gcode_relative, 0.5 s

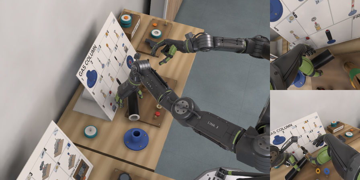R 594 -141 206, 39 68 -62, 87 -50 0, 47, tips 15 16 124, 24 77 125, 6 78 125, -10 40 66, -21 39 59. L 631 21 59, -30 -16 -94, -79 -51 34, 74, tips 15 -2 124, 21 -91 125, 4 -91 125, -12 -91 122, -28 -92 108. Base. Camera 153 937 1427, 28 -56 -78, -87 -49 4

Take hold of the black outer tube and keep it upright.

T2 G91 G1 X-5.2 Y-3.0 Z-17.3
